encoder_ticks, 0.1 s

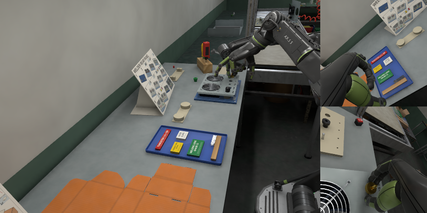R joints 88 45 -101 74 72 -111 146, 497 -411 67, -2 -1 -100, -50 -87 2, 30, tips 14 24 124, 24 70 126, 6 70 125, -10 40 65, -22 39 59. L joints 127 69 -90 123 90 -90 54, 403 266 329, -1 -1 -100, -100 1 1, 61, tips 14 -6 125, 19 -31 88, 4 -132 119, -9 -33 67, -19 -34 62. Torso joints 425. Base. Camera 338 1193 690, 35 -81 -47, -93 -36 -7
3051,2560,898,2886,2872,789,3714,30,14,24,124,24,70,126,6,70,125,-10,40,65,-22,39,59,3488,2830,1024,3443,3078,1028,2659,61,14,-6,125,19,-31,88,4,-132,119,-9,-33,67,-19,-34,62,425,0,0,2048

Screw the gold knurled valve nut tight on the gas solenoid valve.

3079,2595,854,2978,2828,843,3634,30,15,25,125,24,69,126,7,69,125,-10,40,66,-21,39,59,3489,2828,1025,3441,3079,1027,2659,61,14,-5,125,19,-31,88,4,-132,119,-10,-33,67,-18,-34,62,425,0,0,2048
